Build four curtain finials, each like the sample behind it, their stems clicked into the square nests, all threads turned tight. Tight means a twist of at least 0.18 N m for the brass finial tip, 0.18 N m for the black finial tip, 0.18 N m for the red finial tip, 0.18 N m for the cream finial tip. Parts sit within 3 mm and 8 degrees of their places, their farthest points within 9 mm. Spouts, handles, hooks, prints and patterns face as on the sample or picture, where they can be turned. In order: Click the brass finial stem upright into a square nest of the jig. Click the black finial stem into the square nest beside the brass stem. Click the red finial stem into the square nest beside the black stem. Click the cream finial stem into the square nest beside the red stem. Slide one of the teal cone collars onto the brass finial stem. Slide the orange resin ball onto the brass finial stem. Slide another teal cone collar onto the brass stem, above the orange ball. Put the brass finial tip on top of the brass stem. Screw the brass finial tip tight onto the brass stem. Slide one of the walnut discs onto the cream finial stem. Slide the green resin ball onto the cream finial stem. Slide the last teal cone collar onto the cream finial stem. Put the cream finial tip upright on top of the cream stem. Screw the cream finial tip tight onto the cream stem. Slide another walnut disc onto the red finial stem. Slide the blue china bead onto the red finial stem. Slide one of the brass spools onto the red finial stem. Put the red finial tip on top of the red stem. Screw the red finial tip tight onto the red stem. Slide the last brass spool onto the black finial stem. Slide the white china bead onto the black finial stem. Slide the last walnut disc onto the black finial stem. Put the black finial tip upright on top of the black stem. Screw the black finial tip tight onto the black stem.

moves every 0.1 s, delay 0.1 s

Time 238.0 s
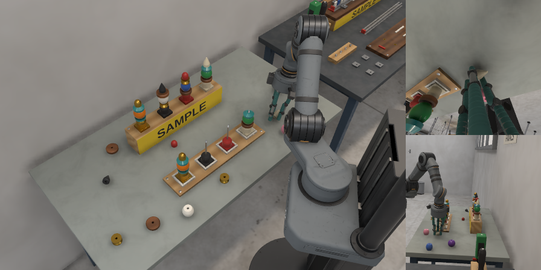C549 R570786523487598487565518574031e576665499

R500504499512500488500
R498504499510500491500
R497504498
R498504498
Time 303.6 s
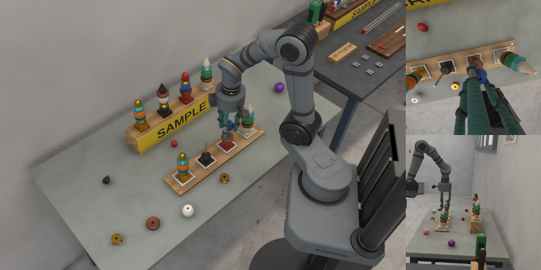C549 R519762482499600500528500596046e555648459

R500516500500500500500
R500514500
R500511500
R501506500
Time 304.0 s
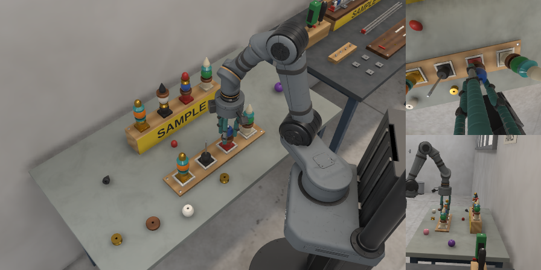C549 R519769482500600500528500596046e551650462

hold
hold
R500499500
R500499500500500500512
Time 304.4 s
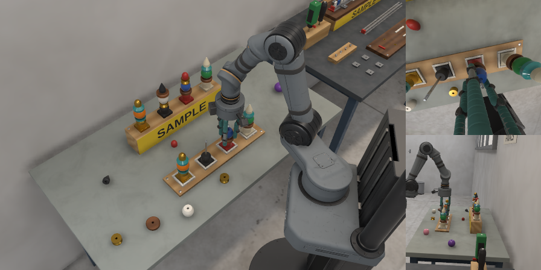C549 R519770482500600500528500596046e551650462

hold
hold
hold
R500498500
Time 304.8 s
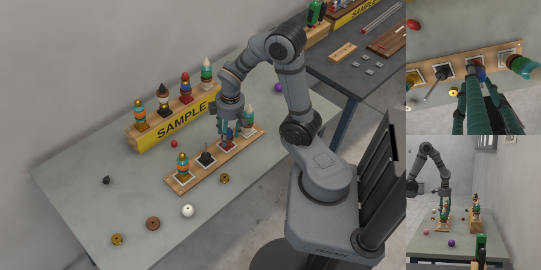C549 R519769482499600500528500596058e551650462

R499485500502504501500
R499471498505508502500
R499469485507510503500
R498476472507512504500
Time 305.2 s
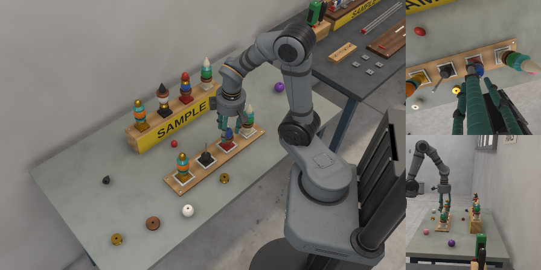C549 R519760480497600507537495593058e559647453

R497491467506511504500e519496474
R497504470505509503500e508499488
R497509473504508502500e501500500
R497512474503508502500e495501507
